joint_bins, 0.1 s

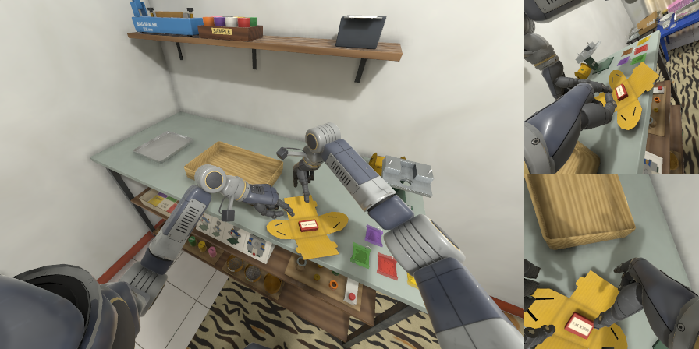R joints -1 74 -55 50 49 -88 16, 601 10 880, -31 -15 -94, 85 39 -34, 71, tips 15 -11 123, 15 105 124, 6 43 74, -10 40 67, -21 39 60. L joints 43 37 -51 101 67 -81 -37, 479 87 871, 10 -22 -97, -41 88 -24, 0, tips 33 -78 94, 29 -110 121, 5 -40 64, -10 -38 59, -22 -37 55. Torso joints 498. Base. Camera 116 22 1371, 72 19 -66, 25 -97 0

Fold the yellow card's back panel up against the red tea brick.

128 128 128 128 128 128 128 184 128 131 128 128 127 128 128 128 128 128 128 128 128 128 128 128 127 128 128 127 129 127 0 128 128 128 128 128 128 128 128 128 128 128 128 128 128 128 128 128 128 128
